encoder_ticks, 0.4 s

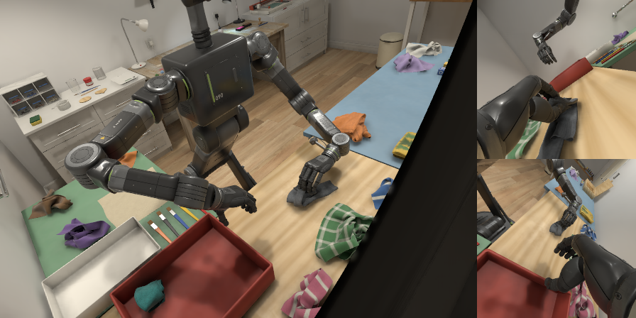R joints 74 72 -81 101 118 -68 -69, 388 -296 980, 1 0 -100, 0 100 0, 60, tips 15 9 124, 21 84 125, 4 84 125, -13 85 122, -28 87 109. L joints 23 24 -36 77 115 -64 -92, 403 10 849, -1 -70 -72, 1 72 -70, 1, tips 17 -43 122, 20 -60 126, 4 -58 125, -13 -52 122, -27 -54 109. Torso joints 357. Base. Camera 843 -561 1619, -63 44 -64, 68 72 -17
2892,2867,1122,3201,3389,1277,1260,60,15,9,124,21,84,125,4,84,125,-13,85,122,-28,87,109,2314,2316,1635,2920,3358,1320,998,1,17,-43,122,20,-60,126,4,-58,125,-13,-52,122,-27,-54,109,357,0,0,2048

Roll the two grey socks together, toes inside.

2892,2867,1122,3201,3389,1277,1260,60,15,9,124,21,85,125,4,84,125,-13,85,122,-27,87,109,2307,2306,1647,2897,3377,1303,968,0,17,-55,117,20,-47,121,5,-53,123,-13,-52,122,-27,-54,109,357,0,0,2048
